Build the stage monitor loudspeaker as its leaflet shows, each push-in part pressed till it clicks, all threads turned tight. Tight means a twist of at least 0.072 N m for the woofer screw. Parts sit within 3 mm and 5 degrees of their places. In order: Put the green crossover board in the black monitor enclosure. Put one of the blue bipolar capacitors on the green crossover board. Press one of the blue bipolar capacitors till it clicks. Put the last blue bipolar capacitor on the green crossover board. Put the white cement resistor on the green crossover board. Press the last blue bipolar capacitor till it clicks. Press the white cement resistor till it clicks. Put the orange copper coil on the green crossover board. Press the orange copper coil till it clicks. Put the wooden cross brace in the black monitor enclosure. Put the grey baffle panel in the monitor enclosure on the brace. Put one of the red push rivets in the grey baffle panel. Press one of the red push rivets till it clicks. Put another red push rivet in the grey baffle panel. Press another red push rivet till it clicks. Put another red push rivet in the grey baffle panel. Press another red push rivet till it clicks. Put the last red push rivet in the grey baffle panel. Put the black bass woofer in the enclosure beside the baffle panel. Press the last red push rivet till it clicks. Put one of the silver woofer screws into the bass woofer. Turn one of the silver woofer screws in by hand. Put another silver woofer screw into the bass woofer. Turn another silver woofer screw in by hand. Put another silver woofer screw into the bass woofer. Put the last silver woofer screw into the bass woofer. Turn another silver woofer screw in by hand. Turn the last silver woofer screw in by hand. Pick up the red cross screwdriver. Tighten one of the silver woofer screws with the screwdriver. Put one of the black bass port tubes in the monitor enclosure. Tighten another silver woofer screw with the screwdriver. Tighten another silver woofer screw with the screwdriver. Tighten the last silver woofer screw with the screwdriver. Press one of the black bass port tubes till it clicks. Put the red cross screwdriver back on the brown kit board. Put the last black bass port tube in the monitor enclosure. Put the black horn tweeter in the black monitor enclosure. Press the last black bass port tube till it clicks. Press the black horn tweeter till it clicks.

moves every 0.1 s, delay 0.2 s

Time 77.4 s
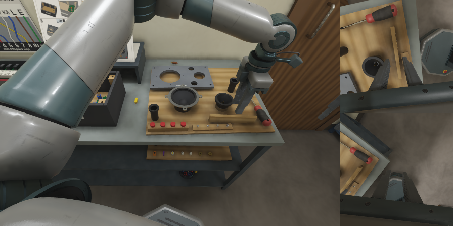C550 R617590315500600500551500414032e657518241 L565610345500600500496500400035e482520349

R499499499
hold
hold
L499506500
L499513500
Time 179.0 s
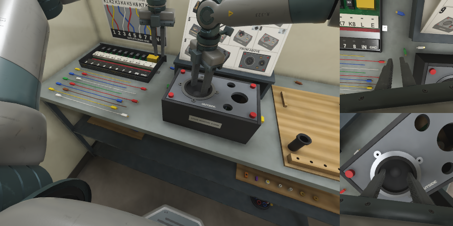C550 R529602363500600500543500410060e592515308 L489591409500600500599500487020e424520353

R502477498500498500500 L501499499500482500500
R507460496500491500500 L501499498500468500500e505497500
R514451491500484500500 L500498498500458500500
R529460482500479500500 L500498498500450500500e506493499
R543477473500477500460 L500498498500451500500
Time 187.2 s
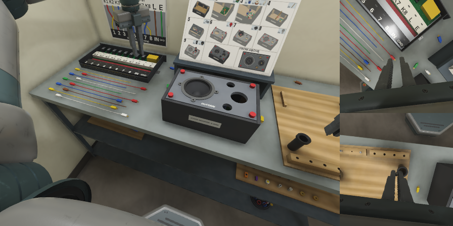C550 R616595312500600499406501535007e662530237 L465591410500600500579500561020e407519347

R441493532501484501500e472487557
R441494532501485501500e468487556
R441493532500485501500e465487555
R441493532500484500500
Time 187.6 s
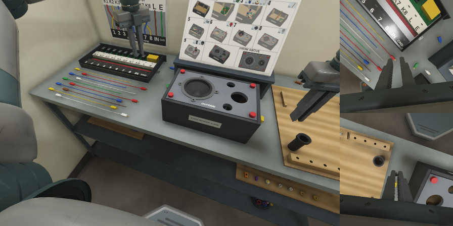C550 R596593323500600499401501516007e653524257 L465591410500600500579500561020e407519347

R441493532501484500500
R442494532501484500500
R442494531501485501500e455496547
R442493531500484501500e453496544
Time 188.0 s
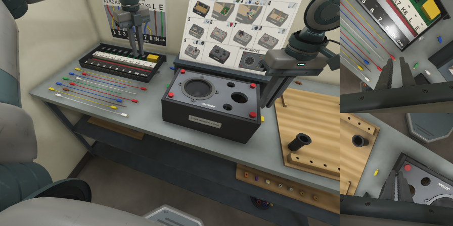C550 R575591334501600499400501497007e640520277 L465591410500600500579500561020e407519347

R442493532501484501500e450497542
R442493532501484500500
R442494532501485500500
R443494531501485500500
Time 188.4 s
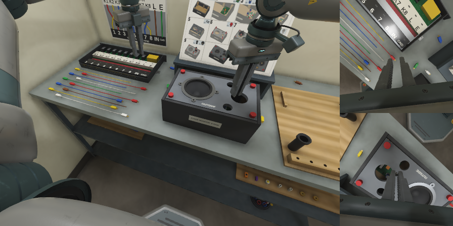C550 R554589346500600499403500477007e623518292 L465591410500600500579500561020e407519347

R443493531501485501500
R443493531501484501500e440504529
R443494531501484501500e437504526
R444498531501484500500
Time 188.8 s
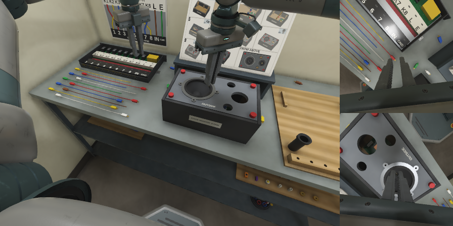C550 R534587357501600499409500459007e604519305 L466591410500600500579500561020e408519347

R448504528501485500500
R464513519501487500500
R482520509501490501500
R497516502
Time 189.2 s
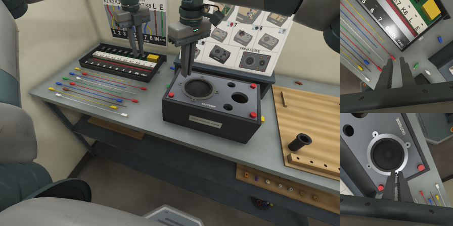C550 R514587368501600499418500443007e582521313 L466591410500600500579500561020e408519347

hold
R502501499501500500500
hold
hold
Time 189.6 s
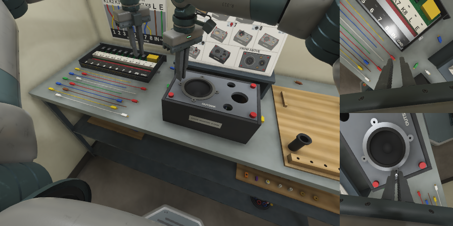C550 R512592369500600499422499437007e577525315 L466591410500600500579500561020e408518347

hold
hold
R502499498 L502499498
R503499497 L503498498
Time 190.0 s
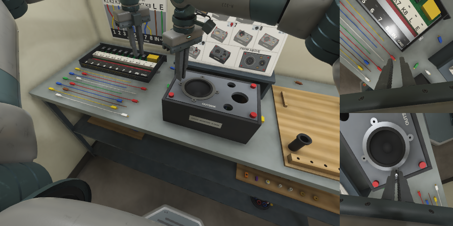C550 R512593370500600500422500437007e578525315 L466591410500600500579500561020e408519347

hold
R502499498
hold
hold
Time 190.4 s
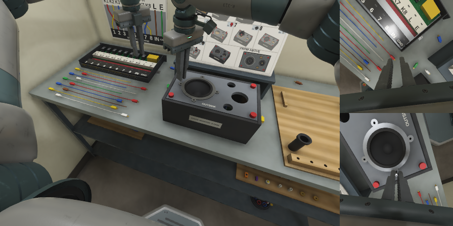C550 R512593369500600500422500437007e578525315 L466591409500600500579500561020e408518347

R501502498
R501506498
R501508498
R500508499
R500507499
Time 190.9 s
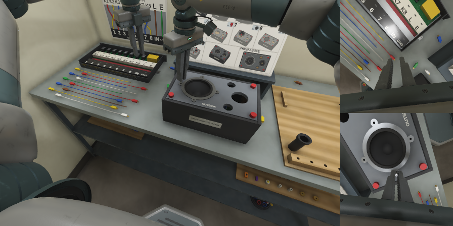C550 R512594369500600500422500437007e578526315 L466591409500600500579500561020e408518347

R500506499
R501504498
hold
hold
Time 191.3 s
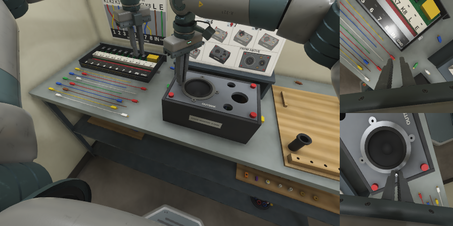C550 R512596369500600500422500437007e579527316 L466591409500600500579500561020e408518347

hold
R501501499
R501503499
R501504499
R501502499500503500500
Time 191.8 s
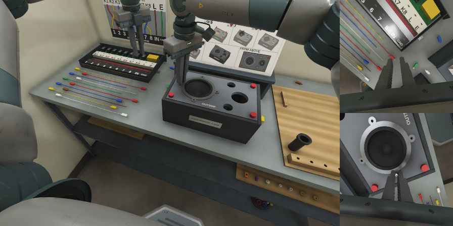C550 R512597369500600500422500437007e579528316 L466591409500600500579500561020e408518347

R501501499500522500500
R501501499500544500500e497495499
R501501499500560500500
R501501499500566500500
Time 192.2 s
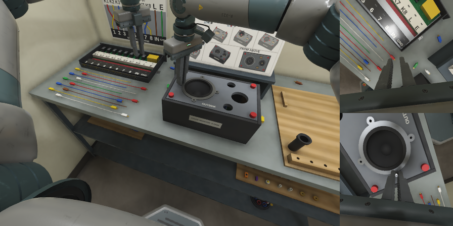C550 R512598369500600500418500443007e579528316 L466590410500600500579500561020e408518347

R501501499500567500500
R501501499500567500500e495490498
R501501499500567499500
R501501499500567499500
